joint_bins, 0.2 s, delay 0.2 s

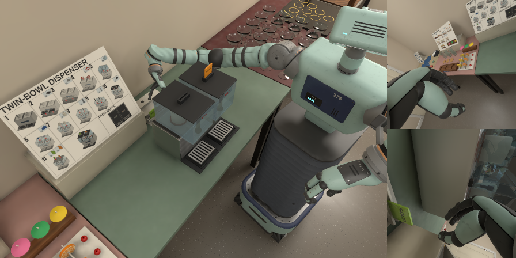R joints 26 63 19 56 144 -111 -105, 509 -551 938, 77 14 -62, -16 99 2, 22, tips 13 22 104, 20 57 105, 6 56 105. L joints 115 52 -45 52 126 -119 41, 603 198 1309, 1 0 -100, -86 50 -1, 26, tips 13 -20 105, 20 -58 105, 5 -59 105. Torso joints 220. Base. Camera 949 203 1807, -42 -46 -78, -75 67 1

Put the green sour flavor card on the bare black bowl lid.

129 125 128 119 125 127 120 70 128 128 128 128 128 128 128 128 128 128 128 128 128 128 128 128 83 128 128 128 128 128 128 128 128 128 128 128 128 128
